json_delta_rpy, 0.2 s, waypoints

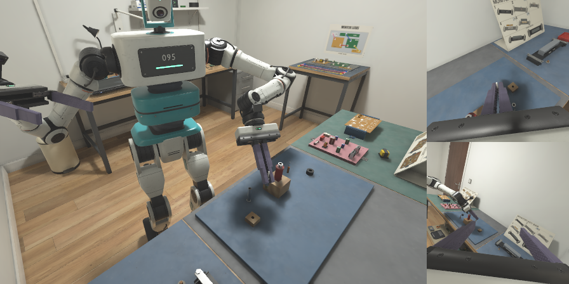R 380 -323 355, 68 72 -14, 73 -64 22, 128. L 588 133 125, 75 -19 -64, -26 -97 0, 6. Base. Camera 950 -226 560, -76 38 -53, 45 89 -1

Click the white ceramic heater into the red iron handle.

{"right": {"position": {"x": -0.8, "y": -0.5, "z": 0.0}, "rotation": {"roll": 0.0, "pitch": 0.0, "yaw": -0.1}}, "left": {"position": {"x": -22.1, "y": 44.8, "z": 30.0}, "rotation": {"roll": 0.0, "pitch": 0.5, "yaw": -2.0}, "grip": 0.00}, "base": {"forward": -0.1, "left": -0.1, "turn_left": 0.0}}
